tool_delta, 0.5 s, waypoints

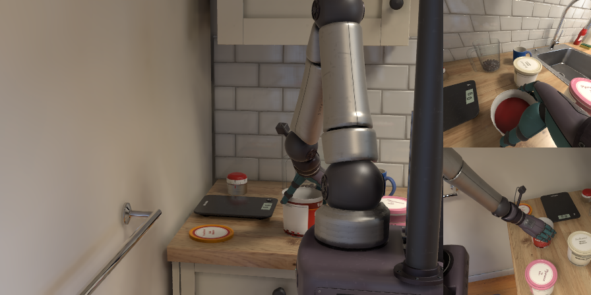R 203 546 1751, -31 86 41, 83 4 55, 96, tips 16 -11 123, 22 108 123, 4 101 126, -13 100 122, -28 100 105. Camera 642, 0 23 97, 100 1 0

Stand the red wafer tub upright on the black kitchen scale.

R519499481499500500484t497520503i499487504m500494501r500500500l500500500
